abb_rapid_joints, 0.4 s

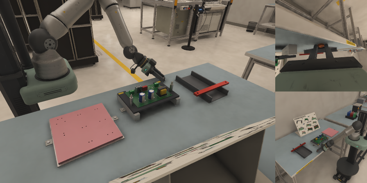R joints -23 54 -47 125 2 -30 46, 561 -240 16, 60 -55 -58, 67 74 -1, 25. Torso joints 519. Base. Camera 31 -851 460, 43 70 -56, 86 -51 2
MoveAbsJ [-23.4,53.9,-47.3,124.6,1.6,-30.2,46.0], vmax, fine, tool0;
g_MoveTo 24.9;
Set_torso [519.2];
Set_base [0.0,0.0,0.0];

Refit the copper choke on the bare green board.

MoveAbsJ [-24.0,51.1,-48.4,125.1,0.6,-28.5,45.1], vmax, fine, tool0;
g_MoveTo 19.2;
Set_base [0.2,0.0,0.0];
